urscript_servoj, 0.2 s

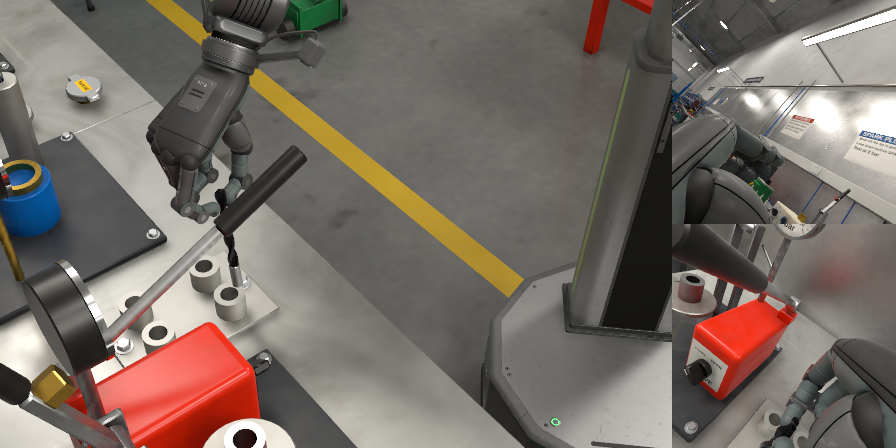R joints -13 76 106 46 -50 59, 500 -677 168, 11 9 -99, 84 -54 4, 1, tips 21 42 127, 22 67 129, 7 54 74, -12 51 66, -26 50 61. L joints -4 15 100 24 11 61, 631 331 194, 83 -56 3, -49 -76 -43, 114, tips 18 13 147, 25 -124 148, 5 -124 149, -15 -125 145, -33 -123 122. Torso joints 917. Camera 1212 -441 855, -71 -10 -69, -13 99 -1
servoj([-0.2242, 1.3345, 1.8435, 0.7974, -0.8805, 1.0262]) # right
rq_move(253) # right
set_thumb([0.021, 0.042, 0.127]) # right
set_index([0.022, 0.067, 0.129]) # right
set_middle([0.007, 0.054, 0.074]) # right
set_ring([-0.012, 0.051, 0.066]) # right
set_little([-0.026, 0.050, 0.061]) # right
servoj([-0.0728, 0.2540, 1.7474, 0.4109, 0.1922, 1.0674]) # left
rq_move(0) # left
set_thumb([0.018, 0.013, 0.147]) # left
set_index([0.025, -0.124, 0.148]) # left
set_middle([0.005, -0.124, 0.149]) # left
set_ring([-0.015, -0.125, 0.145]) # left
set_little([-0.033, -0.123, 0.122]) # left
set_torso([0.917])

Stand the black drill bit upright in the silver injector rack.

servoj([-0.1996, 1.3010, 1.8118, 0.7885, -0.8814, 0.9950]) # right
rq_move(255) # right
set_thumb([0.022, 0.047, 0.125]) # right
set_index([0.023, 0.061, 0.126]) # right
servoj([-0.0734, 0.2542, 1.7473, 0.4113, 0.1934, 1.0679]) # left
